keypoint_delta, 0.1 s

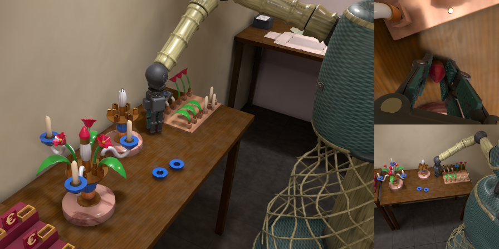R -64 869 1365, -1 100 0, 46 0 -89, 25. Base. Camera 885, 4 53 85, 100 -8 0

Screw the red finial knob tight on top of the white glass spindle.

R500488500510501479489501522 B500500500
